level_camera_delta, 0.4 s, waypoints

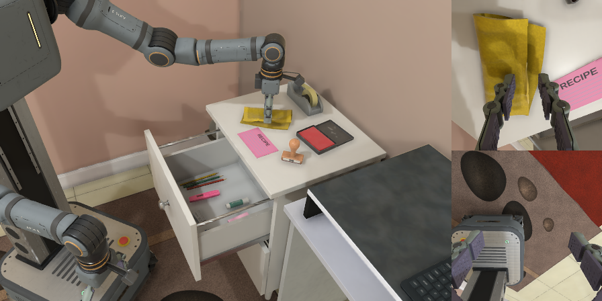R -282 864 462, 0 100 0, -41 0 -91, 106. L 131 737 1003, 0 100 0, -7 0 -100, 32. Camera 1048, 0 67 75, 100 0 0

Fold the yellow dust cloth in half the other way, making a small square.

R500500500500500500500 L500507506
